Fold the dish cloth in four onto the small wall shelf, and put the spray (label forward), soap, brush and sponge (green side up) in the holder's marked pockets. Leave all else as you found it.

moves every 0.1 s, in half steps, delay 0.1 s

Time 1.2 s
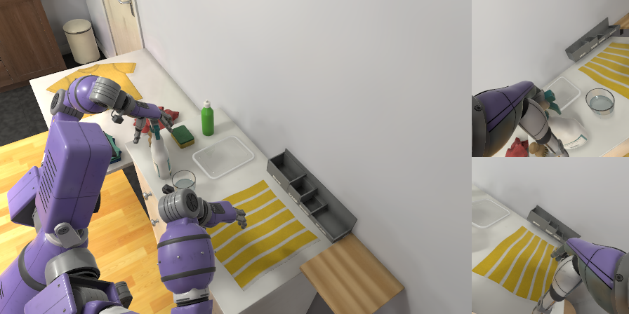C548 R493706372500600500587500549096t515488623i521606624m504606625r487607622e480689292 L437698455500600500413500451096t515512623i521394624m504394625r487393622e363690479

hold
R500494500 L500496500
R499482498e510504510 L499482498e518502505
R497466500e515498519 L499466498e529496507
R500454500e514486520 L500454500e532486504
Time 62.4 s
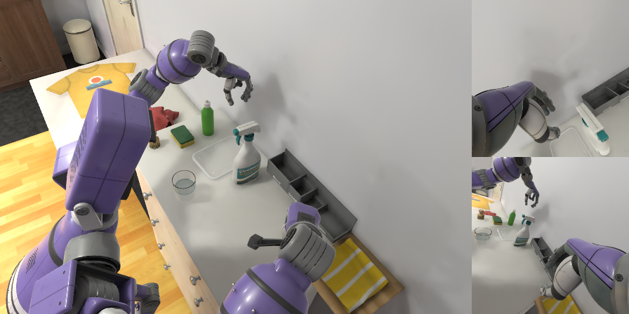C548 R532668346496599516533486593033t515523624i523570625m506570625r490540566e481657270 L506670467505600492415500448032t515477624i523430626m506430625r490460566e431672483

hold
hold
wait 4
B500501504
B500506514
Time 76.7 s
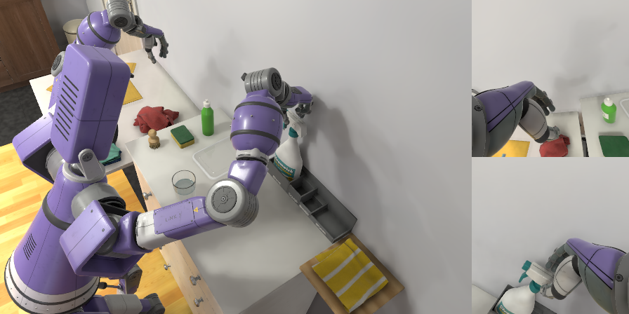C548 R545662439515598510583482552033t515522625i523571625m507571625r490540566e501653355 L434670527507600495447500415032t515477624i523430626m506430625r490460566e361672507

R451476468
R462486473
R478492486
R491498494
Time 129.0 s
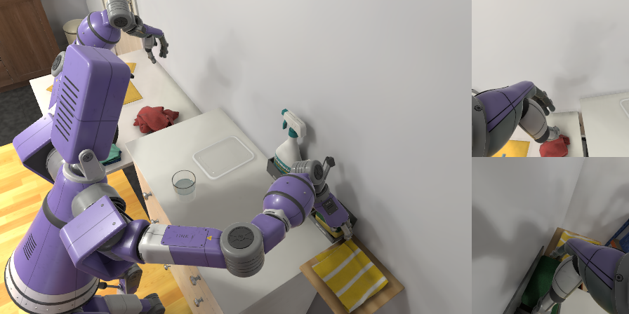C548 R580724391524594526555509417096t515491624i523601626m506604626r490540566e507676341 L434670526507600495447500415032t515477624i523430626m506430625r490460566e361672507

R496496505t500505500m500496500
R496498505t499504500m500495500
R497500507t500504500
R496500505t500509501i500497501m500494500r500500498
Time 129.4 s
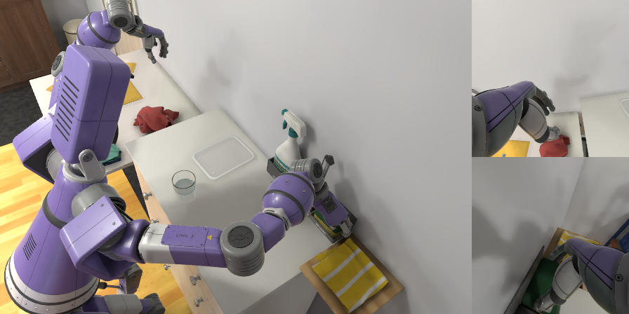C548 R580723392524593526555509417081t515499624i523593625m506596625r490540566e507676341 L434670526507600495447500415032t515477624i523430626m506430625r490460566e361672507

R498500504t500501500i500498500m501500500r501500500
Ri501500500m501500500r500500501
Rr500500501
Ri500502500
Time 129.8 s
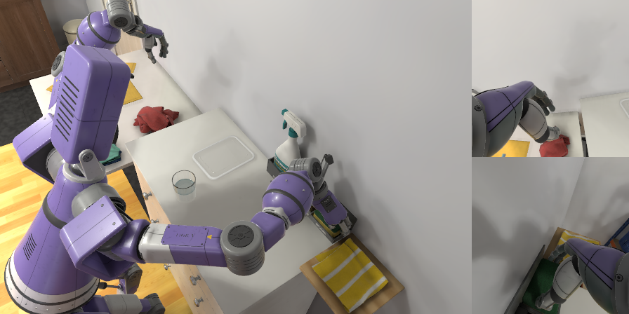C548 R580723393524593526555509417077t515502625i524593625m507594625r490540566e507676342 L434670526507600495447500415032t515477624i523430626m506430625r490460566e361672507

Rt500499500i500501500
R500498500
R502484496m499499500
R503466491
R497446485
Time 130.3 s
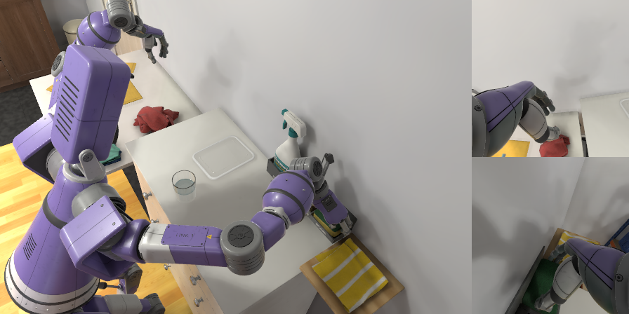C548 R580721392524594526555509417078t515500625i524594625m506594625r490540566e507676342 L434670526507600495447500415032t515477624i523430626m506430625r490460566e361672507

R485436481
R456444468500498500500e482480447
R431456453498492501500e475486422
R426464449497480502500e471494416
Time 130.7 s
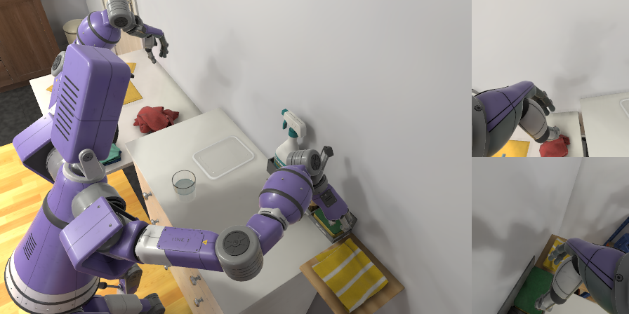C548 R572709386523593527557509418078t515500625i524594625m506593625r490540566e504671331 L434670527507600495447500415032t515477624i523430626m506430625r490460566e361672507

R436466457495470503500
R445466463493464505500
R450468467492462503500
R451468468492462503500
